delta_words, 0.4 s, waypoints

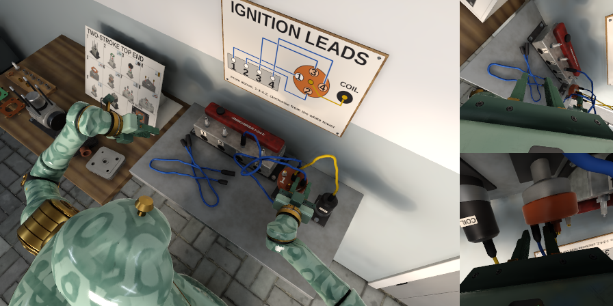R 219 827 371, 44 27 85, -88 -2 47, 27. L -258 742 511, 55 77 32, 83 -56 -9, 34. Base. Camera 948, -1 86 51, 100 1 0

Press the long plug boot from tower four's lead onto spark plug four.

R left 12 up 10 near 23 tipnear 5 ccw 2 tipright 1 L right 0 B500500500
